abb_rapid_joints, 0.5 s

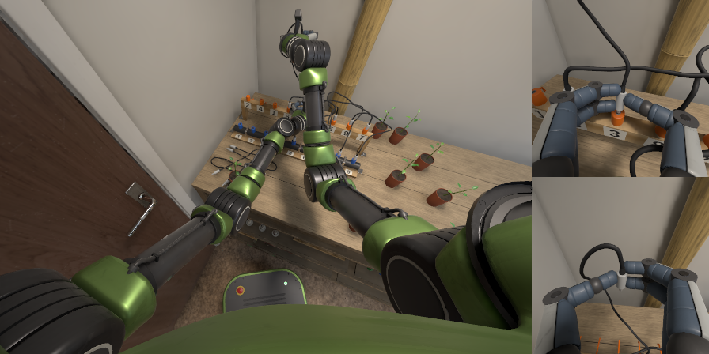R joints -2 41 92 15 -58 82, 850 -234 1256, 88 -43 -21, -42 -90 12, 5, tips 0 -11 128, 12 11 130, -12 12 130. L joints -35 41 51 62 -29 35, 767 -266 1026, 92 -32 -24, -33 -94 0, 5, tips 0 12 128, 12 -8 132, -12 -12 130. Torso joints 618. Base. Camera 92 -6 1609, 51 -7 -86, -13 -99 0
T_ROB_R: MoveAbsJ [-1.9,40.8,92.5,14.7,-58.1,81.9], vmax, fine, tool0;
T_ROB_R: g_MoveTo 4.9;
T_ROB_R: Set_thumb [0.0,-10.7,127.5];
T_ROB_R: Set_index [11.5,11.0,130.0];
T_ROB_R: Set_middle [-11.5,11.7,130.2];
T_ROB_L: MoveAbsJ [-34.5,41.0,51.4,61.7,-28.8,35.3], vmax, fine, tool0;
T_ROB_L: g_MoveTo 4.6;
T_ROB_L: Set_thumb [0.0,12.0,128.3];
T_ROB_L: Set_index [11.5,-7.8,131.8];
T_ROB_L: Set_middle [-11.5,-11.6,130.1];
Set_torso [618.3];
Set_base [0.0,0.0,0.0];

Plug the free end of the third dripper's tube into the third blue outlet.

T_ROB_R: MoveAbsJ [-1.8,40.8,92.8,14.8,-58.4,81.9], vmax, fine, tool0;
T_ROB_R: g_MoveTo 0.0;
T_ROB_R: Set_thumb [0.0,-0.9,121.6];
T_ROB_R: Set_index [11.5,3.2,125.9];
T_ROB_R: Set_middle [-11.5,2.8,125.9];
T_ROB_L: MoveAbsJ [-34.8,40.4,48.9,63.4,-28.4,33.6], vmax, fine, tool0;
T_ROB_L: g_MoveTo 0.0;
T_ROB_L: Set_thumb [0.0,3.8,124.3];
T_ROB_L: Set_index [11.5,2.9,126.8];
T_ROB_L: Set_middle [-11.5,-3.0,127.5];
Set_torso [617.4];
Set_base [-0.1,-0.2,0.0];
